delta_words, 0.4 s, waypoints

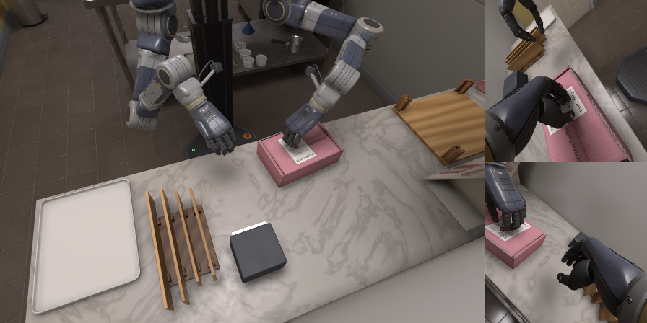R -30 592 461, 24 97 -2, 60 -17 -78, 23, tips 15 28 124, 21 66 125, 4 66 125, -13 67 122, -27 68 109. L 191 651 535, 13 99 5, 90 -14 41, 21, tips 15 -29 124, 21 -65 126, 4 -65 126, -13 -65 122, -28 -67 109. Base. Camera 1567, 2 83 55, 100 -3 0

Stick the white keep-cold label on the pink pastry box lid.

R right 0t500500500m500499501l500500500 L down 11 tipaway 0 open 1t500500500i500500500m500500500l500499500 B500500500
